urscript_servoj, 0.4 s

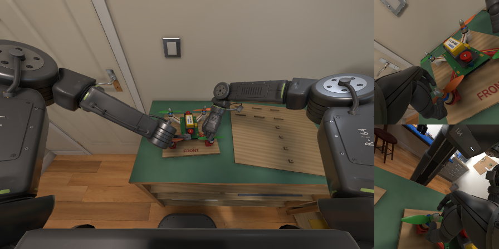R joints 98 29 -119 84 138 -77 -112, 454 -111 94, 0 0 -100, -87 50 0, 18, tips 14 18 90, 14 61 92, 6 36 62, -8 34 55, -18 33 50. L joints 110 23 -130 128 50 -73 127, 440 79 94, 0 0 -100, -98 -19 0, 18, tips 14 -18 90, 14 -60 91, 5 -37 62, -8 -33 56, -18 -33 50. Torso joints 760. Base. Head 0 50. Camera 132 0 566, 64 0 -77, 0 -100 0
servoj([1.7129, 0.5079, -2.0803, 1.4644, 2.4107, -1.3357, -1.9549]) # right
rq_move(199) # right
set_thumb([0.014, 0.018, 0.090]) # right
set_index([0.014, 0.061, 0.092]) # right
set_middle([0.006, 0.036, 0.062]) # right
set_ring([-0.008, 0.034, 0.055]) # right
set_little([-0.018, 0.033, 0.050]) # right
servoj([1.9233, 0.4047, -2.2614, 2.2347, 0.8688, -1.2704, 2.2175]) # left
rq_move(198) # left
set_thumb([0.014, -0.018, 0.090]) # left
set_index([0.014, -0.060, 0.091]) # left
set_middle([0.005, -0.037, 0.062]) # left
set_ring([-0.008, -0.033, 0.056]) # left
set_little([-0.018, -0.033, 0.050]) # left
set_torso([0.760])
set_base([0.000, 0.000, 0.0000])
set_head([0.0016, 0.8709])

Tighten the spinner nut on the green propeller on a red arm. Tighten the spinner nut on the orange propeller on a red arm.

rq_move(218) # right
set_thumb([0.014, 0.021, 0.090]) # right
set_index([0.014, 0.058, 0.092]) # right
set_middle([0.005, 0.036, 0.062]) # right
set_ring([-0.008, 0.034, 0.056]) # right
set_little([-0.017, 0.033, 0.050]) # right
servoj([1.9221, 0.4035, -2.2613, 2.2360, 0.8675, -1.2721, 2.2200]) # left
rq_move(222) # left
set_thumb([0.014, -0.022, 0.090]) # left
set_index([0.014, -0.058, 0.091]) # left
set_middle([0.005, -0.037, 0.063]) # left
set_ring([-0.008, -0.034, 0.056]) # left
set_little([-0.018, -0.032, 0.050]) # left
set_base([0.000, 0.000, -0.0001])
